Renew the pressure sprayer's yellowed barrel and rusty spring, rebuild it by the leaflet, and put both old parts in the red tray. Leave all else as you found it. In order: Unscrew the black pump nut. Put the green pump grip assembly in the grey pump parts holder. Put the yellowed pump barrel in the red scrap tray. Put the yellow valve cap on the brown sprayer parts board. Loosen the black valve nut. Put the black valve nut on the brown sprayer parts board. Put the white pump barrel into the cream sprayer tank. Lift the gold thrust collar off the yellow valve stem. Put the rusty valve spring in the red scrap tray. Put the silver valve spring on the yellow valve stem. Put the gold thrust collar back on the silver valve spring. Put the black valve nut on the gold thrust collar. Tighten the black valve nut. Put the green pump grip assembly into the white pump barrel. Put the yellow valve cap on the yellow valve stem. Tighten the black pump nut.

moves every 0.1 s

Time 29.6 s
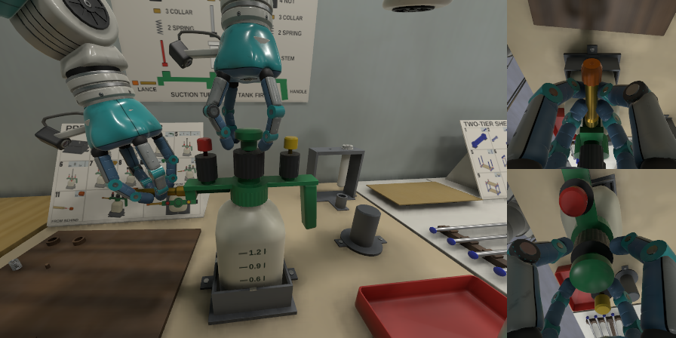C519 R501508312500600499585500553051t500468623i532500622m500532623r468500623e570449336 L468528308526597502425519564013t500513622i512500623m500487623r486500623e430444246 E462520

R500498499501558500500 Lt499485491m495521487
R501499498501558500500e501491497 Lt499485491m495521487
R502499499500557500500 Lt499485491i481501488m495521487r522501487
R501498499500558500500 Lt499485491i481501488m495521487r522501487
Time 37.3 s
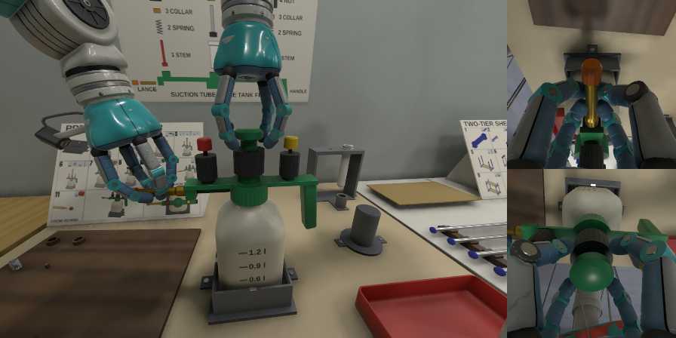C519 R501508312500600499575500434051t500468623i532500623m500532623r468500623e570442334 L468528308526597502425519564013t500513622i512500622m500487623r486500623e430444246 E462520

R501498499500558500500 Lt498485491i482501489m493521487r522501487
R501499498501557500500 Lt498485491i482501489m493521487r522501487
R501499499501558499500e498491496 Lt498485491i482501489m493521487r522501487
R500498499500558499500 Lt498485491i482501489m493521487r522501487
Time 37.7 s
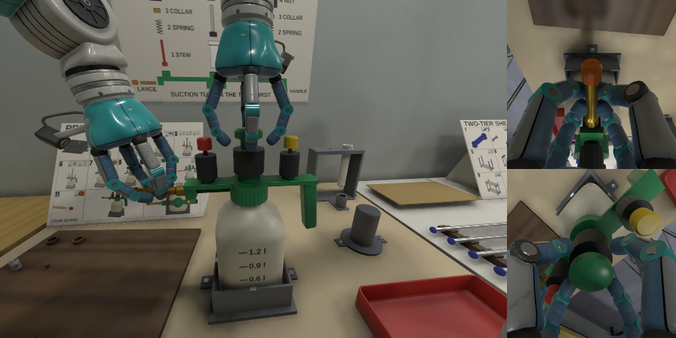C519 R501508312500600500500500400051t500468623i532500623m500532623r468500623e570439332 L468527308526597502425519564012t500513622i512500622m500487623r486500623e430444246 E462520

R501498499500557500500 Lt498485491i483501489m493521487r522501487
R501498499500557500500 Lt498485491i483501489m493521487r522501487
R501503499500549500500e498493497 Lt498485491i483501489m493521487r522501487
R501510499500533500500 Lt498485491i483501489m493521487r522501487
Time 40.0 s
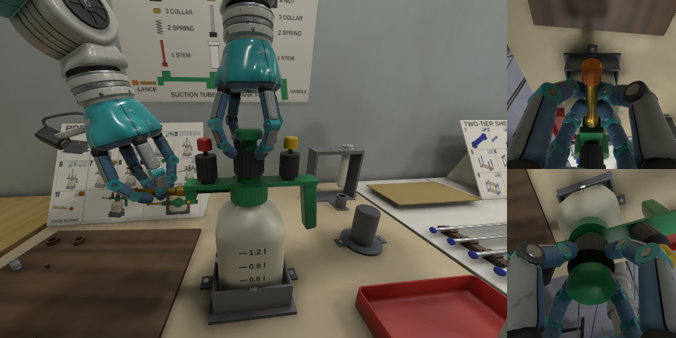C519 R501512312500600499565500424039t500474622i526500622m500526622r474500622e569442334 L468528308526597502425519564012t500513622i513500622m500487623r486500623e430444246 E462520

R500499498500444500500 Lt498485491i483501490m493521487r522501487
R500499498500444501500 Lt498485491i483501490m493521487r522501487
R501499499500444501500 Lt498485491i483501490m493521487r522501487
R501499498500445501500e499504501 Lt498485491i483501490m493521487r522501487
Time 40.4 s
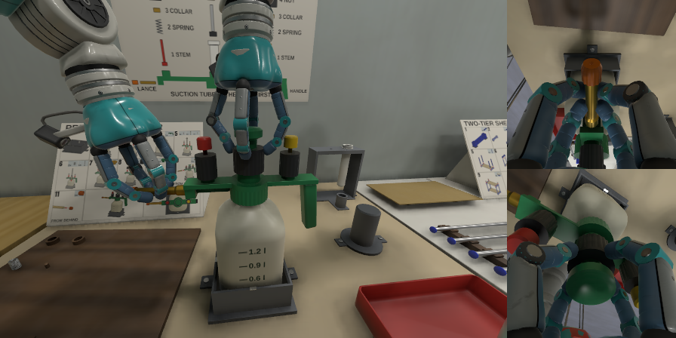C519 R501511312500600500599500486039t500474622i526500622m500526622r474500622e570445335 L468527308526597502425519564013t500513622i513500622m500487623r486500623e429444246 E462520

R500499498500445500500 Lt498485491i483501490m493521487r522501487
R500499498499445500500 Lt498485491i483501490m493521487r522501487
R501499498499444500500 Lt498485491i483501490m493521487r522501487
R501499498500444500500e500506502 Lt498485491i483501490m493521487r522501487
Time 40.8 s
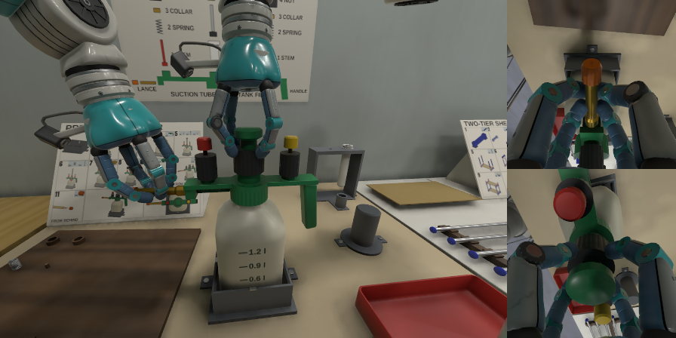C519 R501511312500600500571500570039t500474622i526500622m500526622r474500622e569447336 L468527308526597502425519564012t500513622i513500622m500487623r486500623e430444246 E462520

R501499498500445501500 Lt498485491i483501490m493521487r522501487
R501499498500445500500 Lt498485491i483501490m493521487r522501487
R501499498500445500500e499505502 Lt498485491i483501490m493521487r522501487
R501499498500444500500 Lt498485491i483501490m493521487r522501487
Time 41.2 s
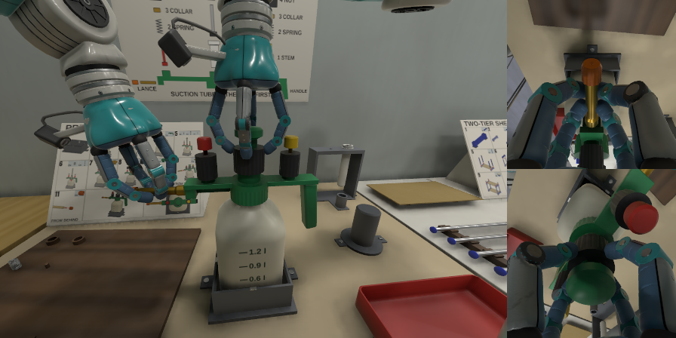C519 R501511312500600500498500600039t500474622i526500622m500526622r474500622e569450336 L469527308526597502425519564013t500513622i513500622m500487623r486500623e430444246 E462520

R501498499499444500500 Lt498485491i483501490m493521487r522501487
R501498499499444500500e499505501 Lt498485491i483501490m493521487r522501487
R501497499500445500500 Lt498485491i483501490m493521487r522501487
R501497499500444501500 Lt498485491i483501490m493521487r522501487
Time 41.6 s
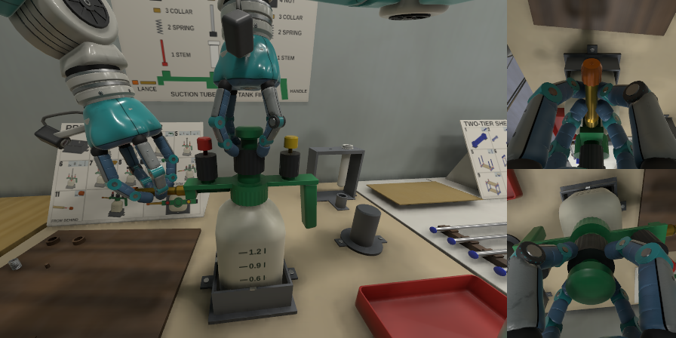C519 R501511312500600500425500567039t500474622i526500622m500526622r474500622e569452337 L468527308526597502425519564013t500513622i513500622m500487623r486500623e430444246 E462520

R501497499500444501500 Lt498485491i483501490m493521487r522501487
R501497499500449500500e500503501 Lt498485491i483501490m493521487r522501487
R500496499500468500500 Lt498485491i483501490m493521487r522501487
R500496499500488500500 Lt498485491i483501490m493521487r522501487
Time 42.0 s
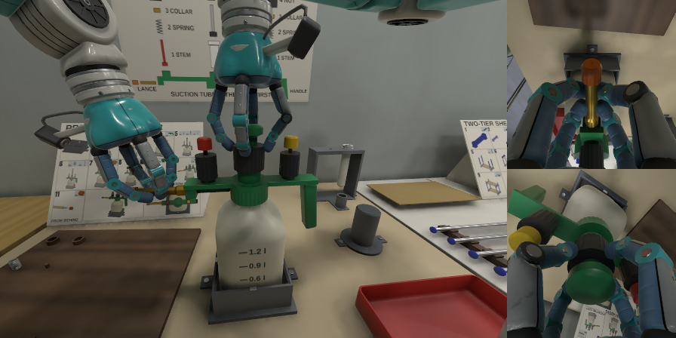C519 R501510312500600500401500514039t500474622i526500622m500526622r474500622e570453337 L468527308526597502425519564013t500513622i513500622m500487623r486500623e430444246 E462520

Lt498485491i483501490m493521487r522501487
Ri481499492r521499491 Lt498485491i483501490m493521487r522501487
Ri481499492r521499491 Lt498485491i483501490m493521487r522501487
Ri481499492r521499491 Lt498485491i483501490m493521487r522501487
Ri481499492r521499491 Lt498485491i483501490m493521487r522501487
Ri481499492r521499491 Lt498485491i483501490m493521487r522501487
Ri481499492r521499491 Lt498485491i483501490m493521487r522501487
R502498498i481498492r521498491 Lt498485491i483501490m493521487r522501487
Ri481498492r521498491 Lt498485491i483501490m493521487r522501487
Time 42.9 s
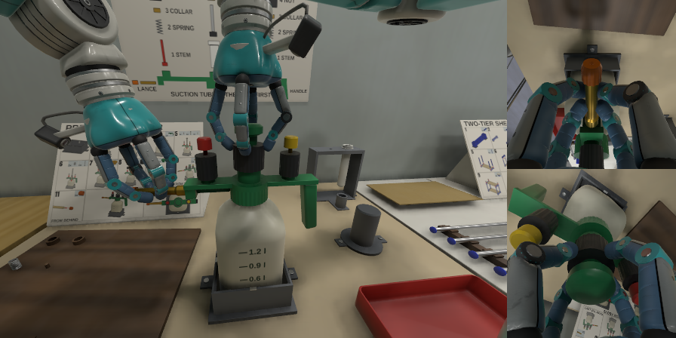C519 R501510312500600500401500513039t500474622i526500622m500526622r474500622e570453337 L468527308526597502425519564013t500513622i513500622m500487623r486500623e430444246 E462520

Ri481498492r521498491 Lt498485491i483501490m493521487r522501487
Ri481498492r521498491 Lt498485491i483501490m493521487r522501487
Ri481498492m499480492r521498491 Lt498485491i483501490m493521487r522501487
R501499499t500508497i490499496m500490496r511499496 Lt498485491i483501490m493521487r522501487
R501501499t500501500i499500500m500499500r501500500 Lt498485491i483501490m493521487r522501487
R501498499t500499500i501500500m500501500r499500500 Lt498485491i483501490m493521487r522501487
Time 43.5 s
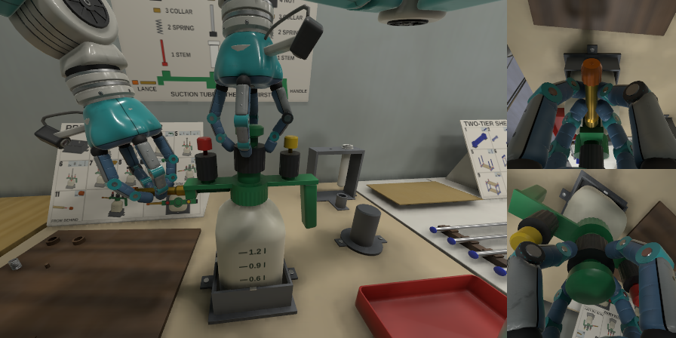C519 R502510312500600500401500513041t500472623i527500622m500527622r472500623e570453337 L468527308526597502425519564012t500513622i513500622m500487623r486500623e430444246 E462520

R501491499t500498500i502500500m500502500r498500500 Lt498485491i483501490m493521487r522501487
R501485499t500498500i502500500m500502500r498500500 Lt498485491i483501490m493521487r522501487
R501485498i502500500 Lt498485491i483501490m493521487r522501487
R501490498t500498500i502500500m500503500r498500500 Lt498485491i483501490m493521487r522501487
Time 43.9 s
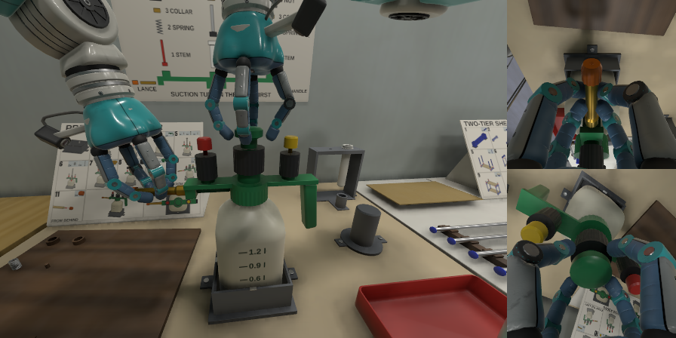C519 R502506311500600500401500513045t500470623i529500622m500529623r470500623e570452337 L468527308526597502425519564013t500513622i513500622m500487623r486500623e430444246 E462520

R501495499t500498500i503500500r498500500 Lt498485491i483501490m493521487r522501487
Rt500498500r498500500 Lt498485491i483501490m493521487r522501487
Ri502500501m500502501 Lt498485491i483501490m493521487r522501487
Lt498485491i483501490m493521487r522501487
Rt500504500i496500500m500496500r505500500 Lt498485491i483501490m493521487r522501487
